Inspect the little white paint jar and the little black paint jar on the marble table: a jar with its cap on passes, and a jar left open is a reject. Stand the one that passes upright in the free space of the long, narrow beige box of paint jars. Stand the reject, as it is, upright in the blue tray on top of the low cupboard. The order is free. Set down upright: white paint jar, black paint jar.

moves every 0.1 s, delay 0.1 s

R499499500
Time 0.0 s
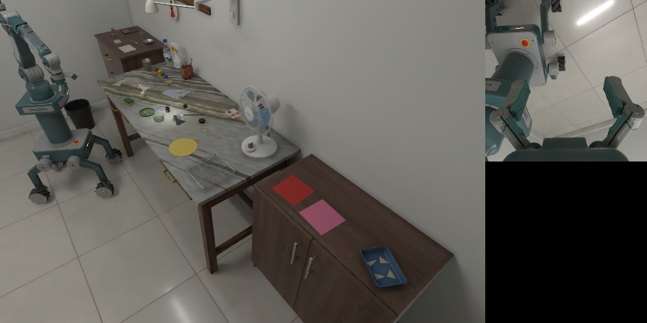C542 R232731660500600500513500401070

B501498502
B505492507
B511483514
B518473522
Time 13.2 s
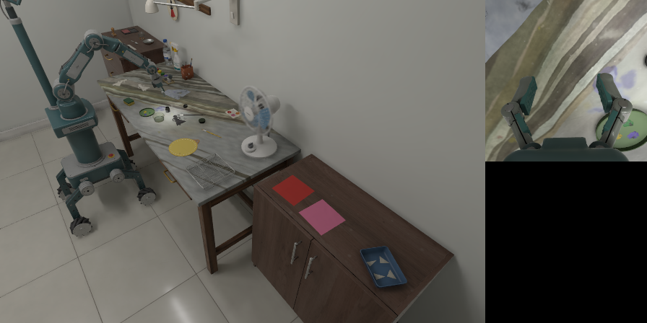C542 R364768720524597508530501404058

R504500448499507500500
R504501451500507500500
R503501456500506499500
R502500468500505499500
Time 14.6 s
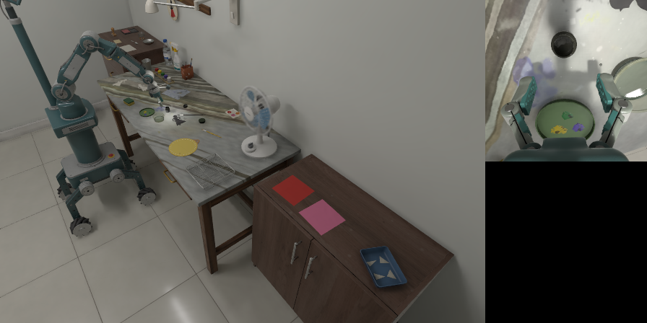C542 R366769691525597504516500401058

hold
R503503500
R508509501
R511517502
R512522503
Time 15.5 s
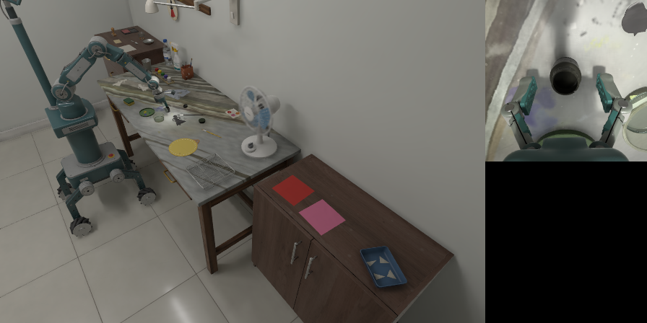C542 R372780692525597504516500401058

hold
R499498500500500500460
R499499500500500500460
R500499500500500500460
R500498499500500500460
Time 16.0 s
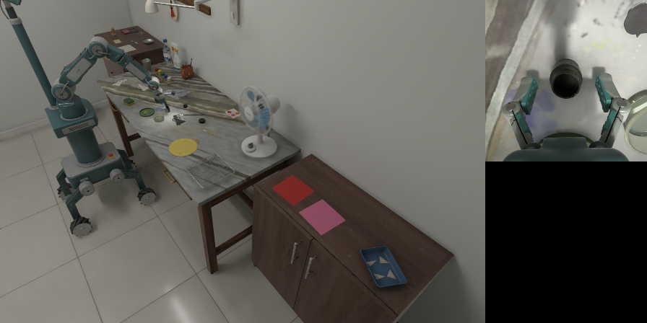C542 R372781693525597504516500401052

R499498499500500500463
hold
hold
hold
R499492500
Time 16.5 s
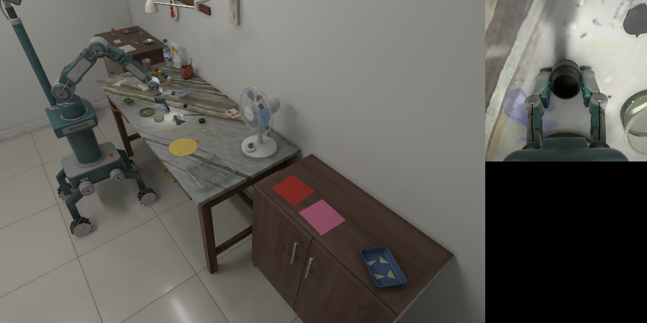C542 R372781692525597504516500401028

R499484500
R499471500
R499460501500501500500
R498451502500503500500
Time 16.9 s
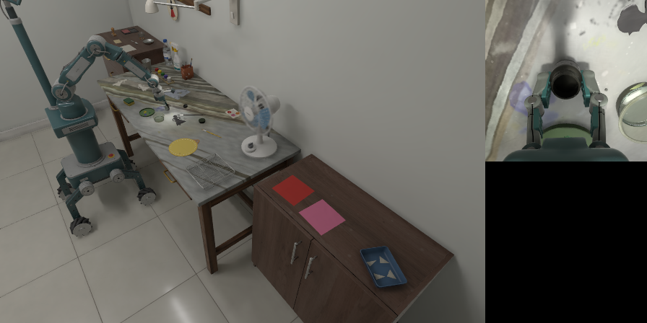C542 R372775692525597504516500401028

R497450503500505500500
R496450503500507500500
R496456503500507500500
R497467503500505500500
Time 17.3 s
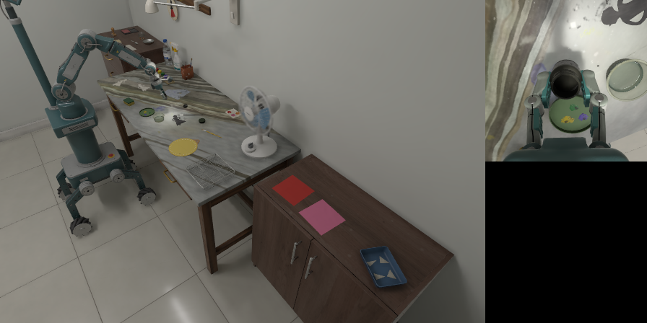C542 R371754694525597502509500400028

R498481502500503500500
R499490501
hold
hold
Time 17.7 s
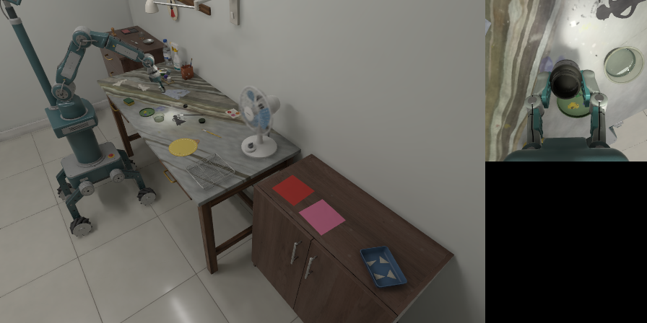C542 R370744695526597501504500400028

hold
B500499500
B500497500
B499493500
B499489500
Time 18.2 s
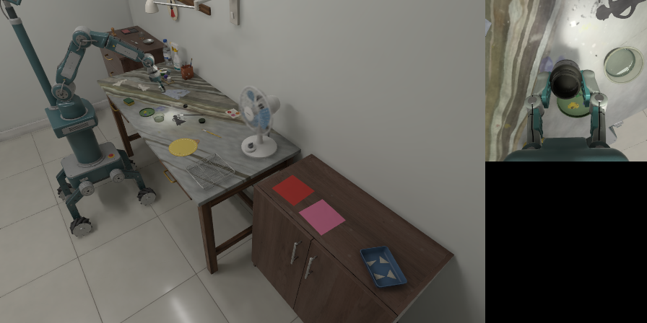C542 R371744695526597501504500400028

B499485500
B499482500
B499479500
B498476500
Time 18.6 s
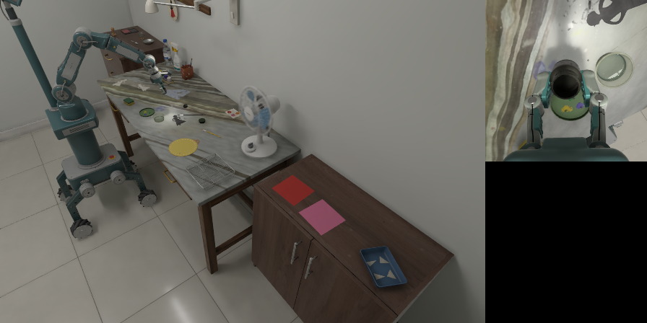C542 R374744690526597501504500400028

B498472501
B498468501
B498465500
B497462500
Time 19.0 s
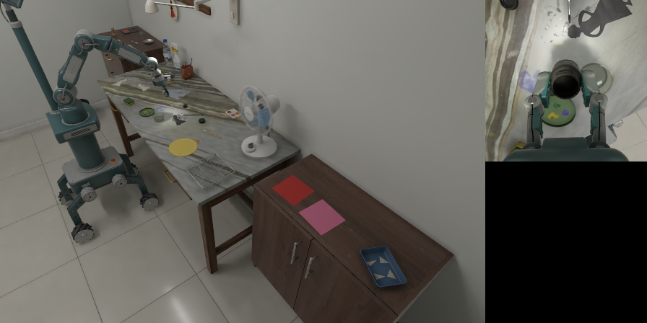C542 R380744680526597501504500400028

B497460500
B497457500
B497454500
B496450501
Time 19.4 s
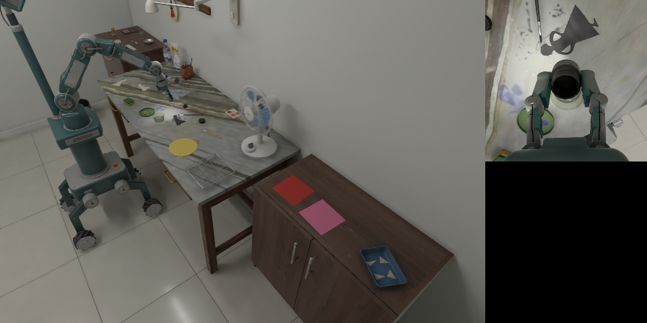C542 R389744665526597501504500400028

B496447501
B496445500
B496442500
B496441501
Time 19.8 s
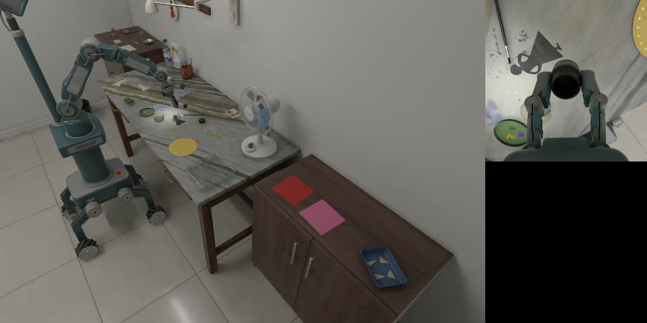C542 R401744645526597501504500400028

B496439501
B496436500
B496434500
B495433501
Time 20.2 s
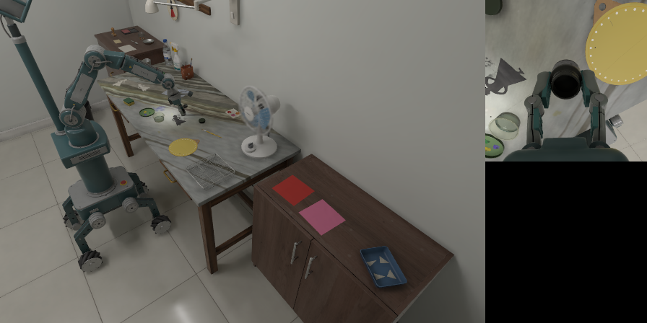C542 R415744623526597501504500400028

B495431501
B495430500
B495428500
B495427501
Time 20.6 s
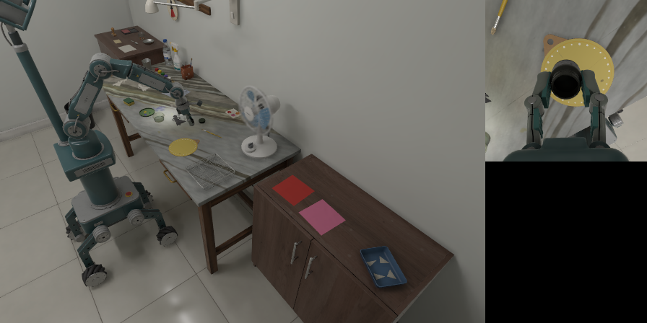C542 R431744598526597501504500400028

B495426501
B495426501
B495425500
B495424500
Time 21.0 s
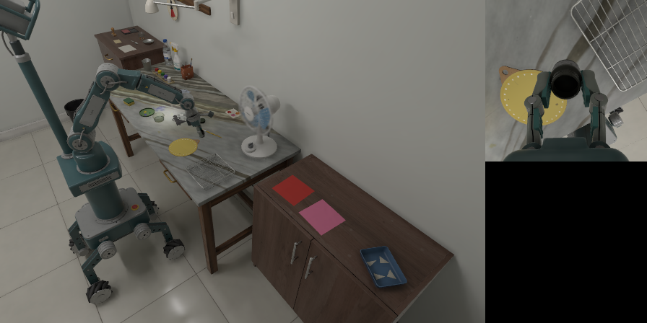C542 R448744571526597501505500400028

B495423501
B494424501
B494424500
B495424500
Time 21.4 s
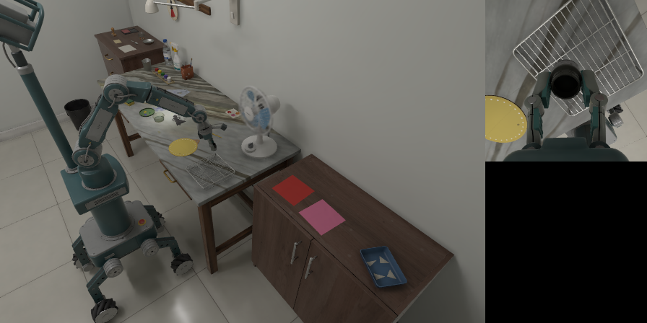C542 R466744543526597501505500400028

B495424501
B495425501
B495426501
B495426500
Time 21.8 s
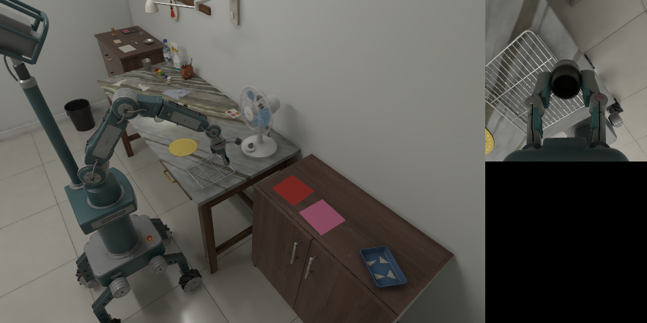C542 R483744515526597501505500400028

B495428500
B495429501
B495430501
B495432500
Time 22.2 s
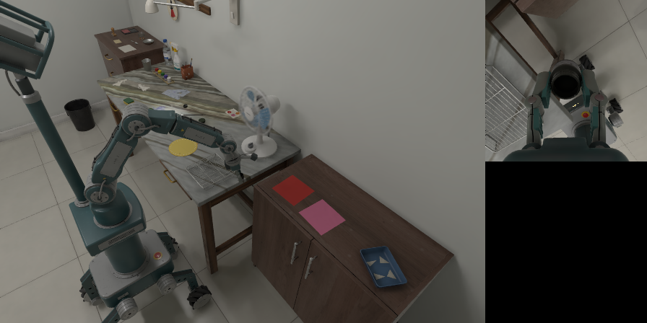C542 R500744488526597501505500400028

B495434500
B496436501
B496438501
B496440500
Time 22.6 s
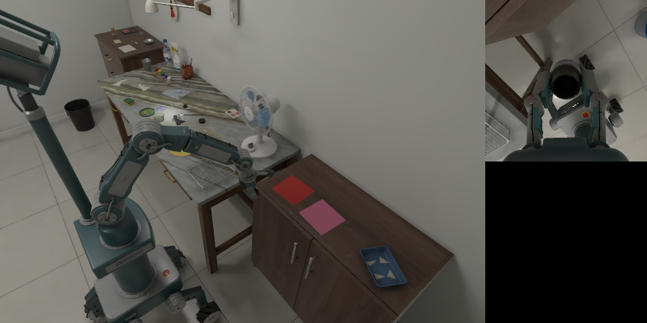C542 R516744463526597502505500400028

B496442500
B496444501
B496447501
B496450500
